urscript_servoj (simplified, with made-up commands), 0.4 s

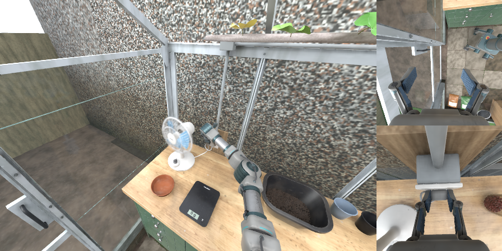R joints 83 53 -69 56 -132 87 -115, 617 -617 164, 21 -49 -85, -91 -42 2, 35. L joints 152 -13 129 67 46 93 -104, 522 322 487, 26 -12 -96, -91 -37 -20, 96. Torso joints 408. Base. Head -33 33. Camera 72 -49 821, 70 -46 -55, -55 -84 0
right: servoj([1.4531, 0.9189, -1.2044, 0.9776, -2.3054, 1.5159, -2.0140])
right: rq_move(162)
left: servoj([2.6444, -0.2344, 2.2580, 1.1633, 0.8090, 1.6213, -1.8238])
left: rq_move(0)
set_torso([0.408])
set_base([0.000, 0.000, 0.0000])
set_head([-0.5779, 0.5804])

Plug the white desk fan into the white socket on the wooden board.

right: servoj([1.4477, 0.9188, -1.2036, 0.9725, -2.2969, 1.5156, -2.0157])
right: rq_move(54)
left: servoj([2.6450, -0.2336, 2.2577, 1.1635, 0.8087, 1.6216, -1.8244])
set_base([0.000, 0.000, -0.0002])
set_head([-0.5754, 0.5804])
